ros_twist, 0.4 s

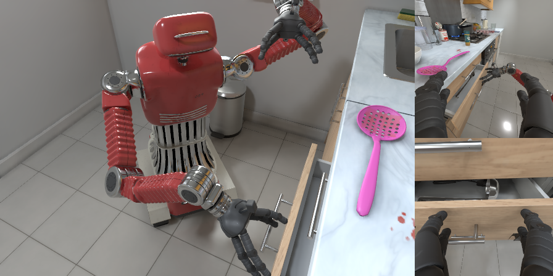R 819 40 692, 60 60 -53, 71 -71 0, 126, tips 19 -74 146, 18 75 146, -18 74 147, -18 -74 147. L 465 238 1009, 85 -43 -30, -45 -89 1, 126, tips 18 74 147, 18 -74 147, -18 -74 147, -18 74 147. Camera 1083 -212 1342, -71 24 -67, 32 95 0

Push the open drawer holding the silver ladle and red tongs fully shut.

right_twist: {linear: {x: 0.097, y: 0.097, z: 0.000}, angular: {x: 0.00, y: 0.00, z: 0.00}}
right_gripper: {position: 0.117}
right_thumb: {thumb_x: 0.000, thumb_y: 0.000, thumb_z: 0.000}
right_index: {index_x: 0.000, index_y: 0.000, index_z: 0.000}
right_middle: {middle_x: 0.000, middle_y: 0.000, middle_z: 0.000}
right_ring: {ring_x: 0.000, ring_y: 0.000, ring_z: 0.000}
left_twist: {linear: {x: 0.000, y: 0.000, z: 0.000}, angular: {x: 0.00, y: 0.00, z: 0.00}}
left_gripper: {position: 0.126}
left_thumb: {thumb_x: 0.000, thumb_y: 0.000, thumb_z: 0.000}
left_index: {index_x: 0.000, index_y: 0.000, index_z: 0.000}
left_middle: {middle_x: 0.000, middle_y: 0.000, middle_z: 0.000}
left_ring: {ring_x: 0.000, ring_y: 0.000, ring_z: 0.000}
